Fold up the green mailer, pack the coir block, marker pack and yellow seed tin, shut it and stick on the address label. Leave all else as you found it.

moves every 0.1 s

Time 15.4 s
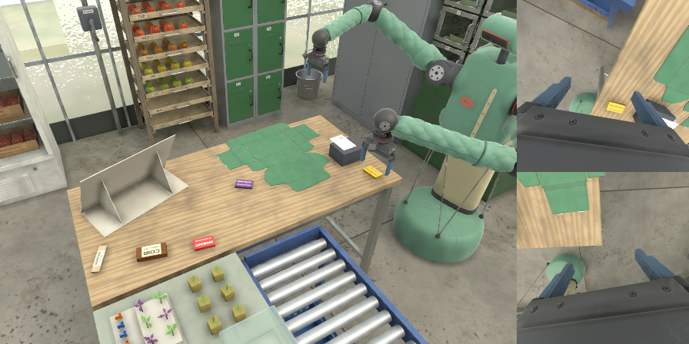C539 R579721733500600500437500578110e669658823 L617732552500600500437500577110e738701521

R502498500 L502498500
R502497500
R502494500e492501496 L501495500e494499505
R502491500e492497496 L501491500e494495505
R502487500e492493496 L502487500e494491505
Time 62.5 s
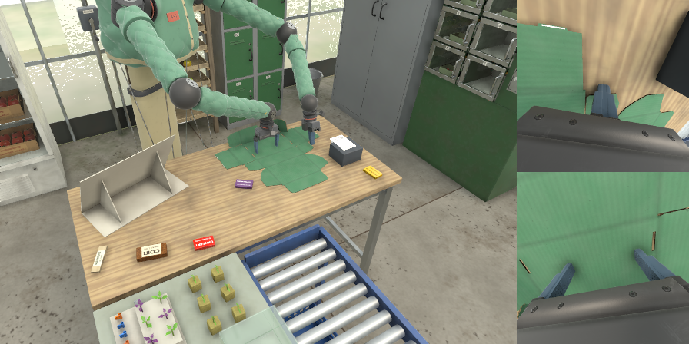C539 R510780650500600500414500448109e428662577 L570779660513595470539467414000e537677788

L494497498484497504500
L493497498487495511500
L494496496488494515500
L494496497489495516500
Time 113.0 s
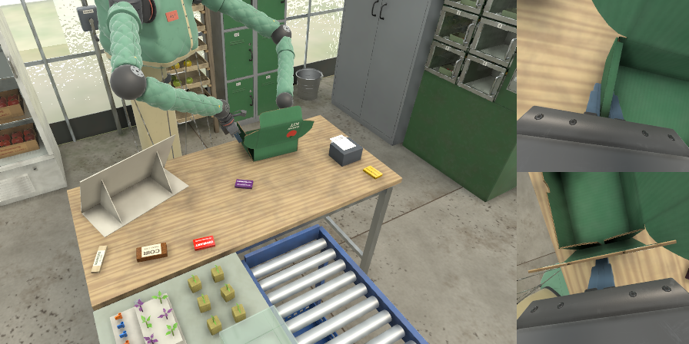C539 R477759638538591516538500407000e389638553 L543776658519587455408500462009e532685802

R522495510500503502516
R515498507506520506500
R508498504513539510540e501521504
R501499503516548511532e493526503
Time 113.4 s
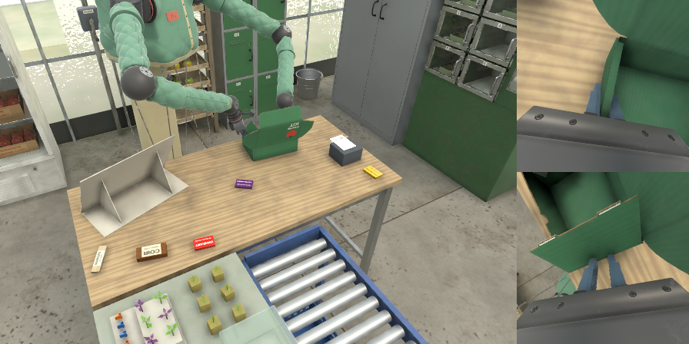C539 R486758641533593513510510401031e394641555 L543776658518587455407500463009e532685802

R498500502516550510537
R496502500516552509500e481531502
R494503499517552507512e477530502
R493504497518551504500e472529502
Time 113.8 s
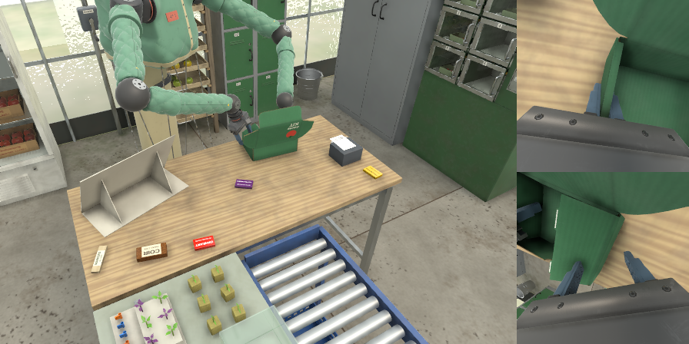C539 R484758642530595513441529425075e386653555 L543776658518587455407500463009e532685802

R495505497518548501493e469530503
R505504502513532498500e485524505
R516502506505514496485
R521503507495505499500
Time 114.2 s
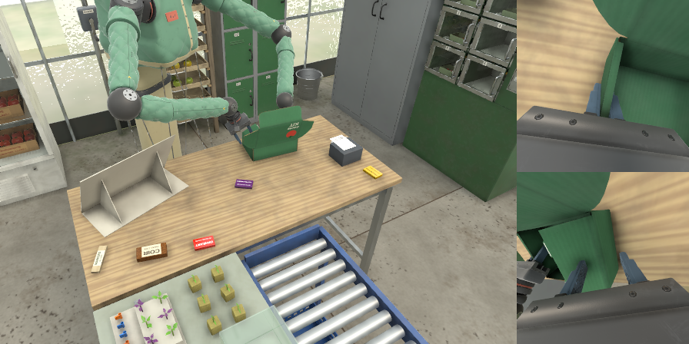C539 R486759642537592515415540465059e379662556 L543776658518587455407500463009e532685802

R519506505487504503496
R514512501478505506500
R508517496472506508493e555515523
R504519492470506508500e556513525
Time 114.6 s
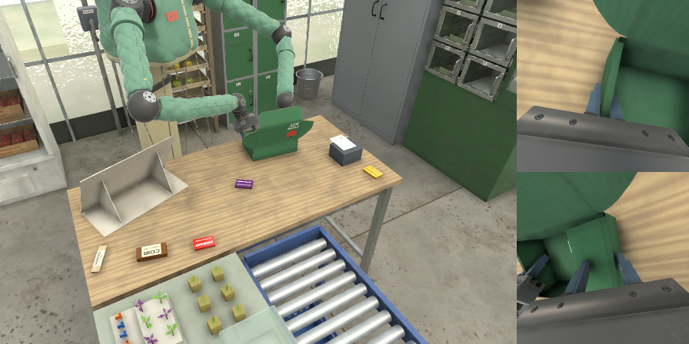C539 R492764642530594487410524463049e396667563 L543776658518587455407500462009e532685802

R504520489472504507488e551513526
R502522488478502506500e538513523
R503522489485501505500e527511518
R501519490492500503500
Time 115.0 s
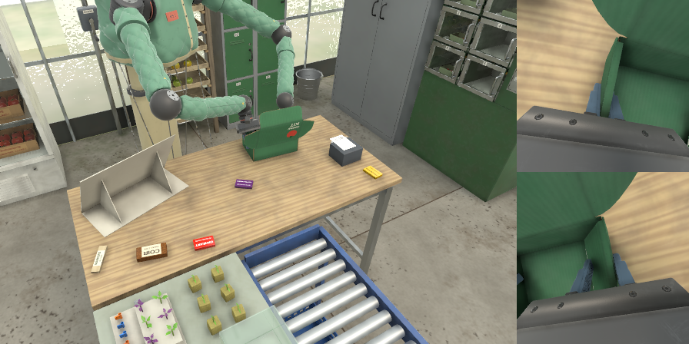C539 R492771638519588456407501462037e412671571 L544776659519587455407500462009e532685802

R498513493497500501493
R495506494
R495502496500500499485
R494497496
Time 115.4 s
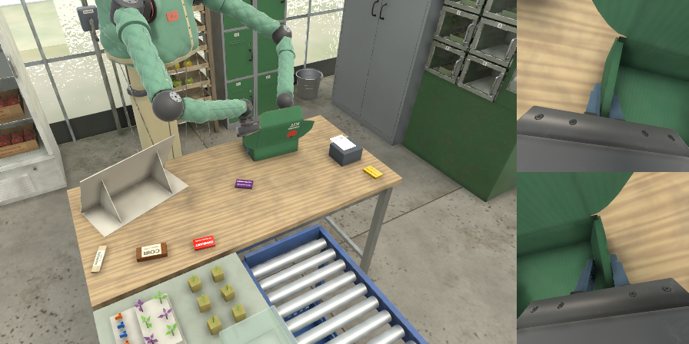C539 R492774637519587454407500462027e411672572 L544776659519588455408500462009e532685802

R493495497499500501490
R495495498499500502490
R496495498499500502491
R497496499499500501492
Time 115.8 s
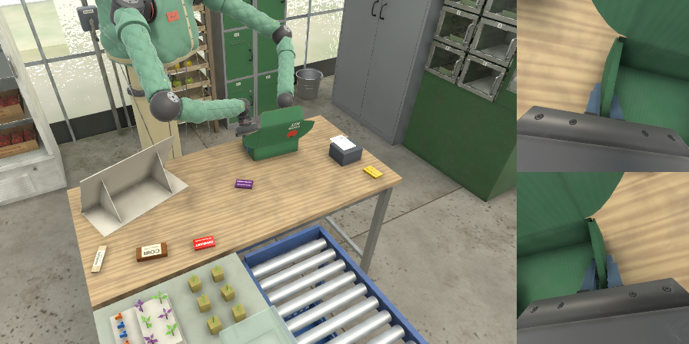C539 R490772636519587454407501462013e410671570 L544776659518588455408500462009e532685802

hold
hold
hold
R500505500
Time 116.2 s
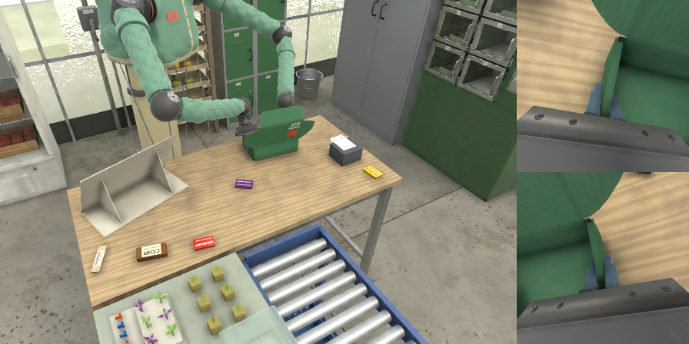C539 R490772635518587454407499463009e410671571 L544776658518588455408499462009e532685802

R501512500
R501515500e505507506
R501519500
R501522500500500500500
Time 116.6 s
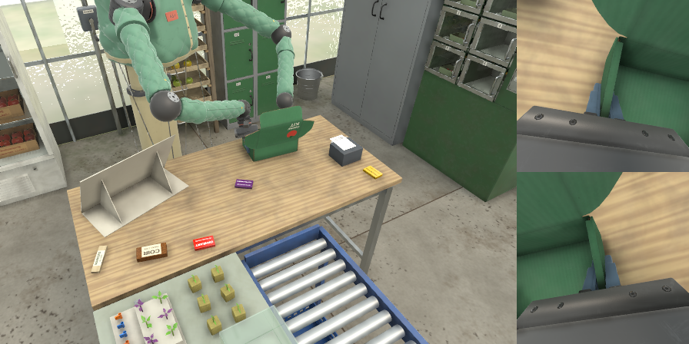C539 R490775635518587454407499462010e411673572 L544776658519588455408501462009e532685801

R501521500500500500497
R501519499500500499504
R501516498
R501513498
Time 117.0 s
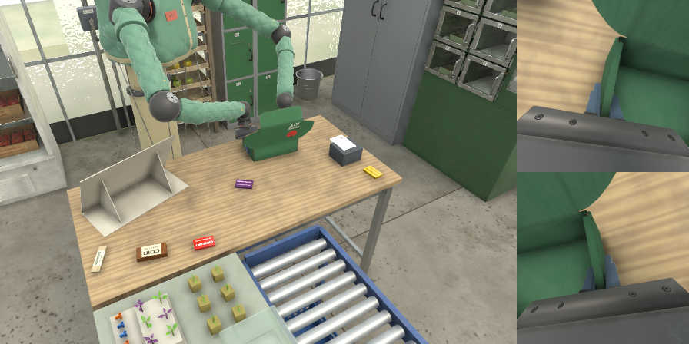C539 R489777636518588456407500462009e410673572 L544776658519588455408501462009e532685801

R502509498
hold
hold
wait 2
R502505498 L497506500
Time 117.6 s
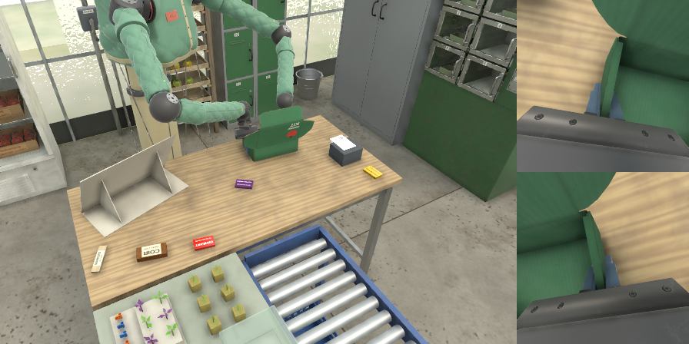C539 R489777636518588456407500462009e410674572 L544776658519588456408501462009e532685801

R502502498497500498521 L497502500498500500521
R502501498e506500503
hold
hold
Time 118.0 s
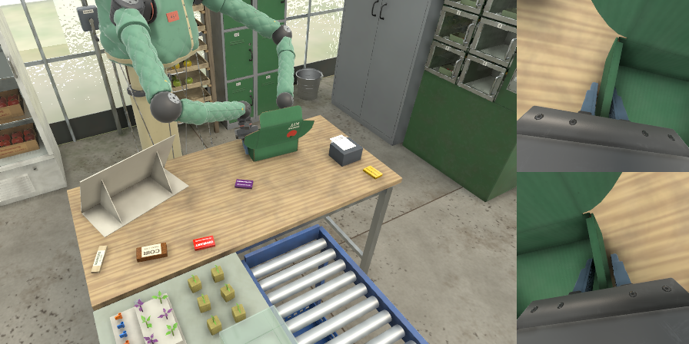C539 R490776636519588456408500462030e410673571 L544776658519588455408500462019e532685802

hold
L498502501498500499500
R498501500499500500500 L497501501499500499500
R497493503503500502503 L497493503503500501500
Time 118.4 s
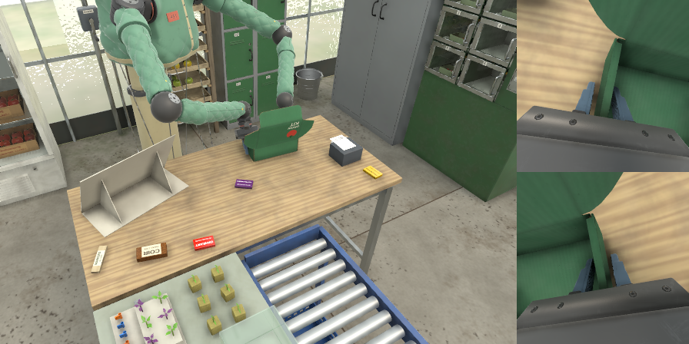C539 R490776635519587455408500462030e410673571 L543776658519587455408500462030e532685802

R496482507508500504507 L496482506509500504507
R494467511515500506500e489482487 L495466510516500506500
R492456514520501508503e486476484 L493455512520500508510
R493450513519501508500e488475485 L493449510519500507500
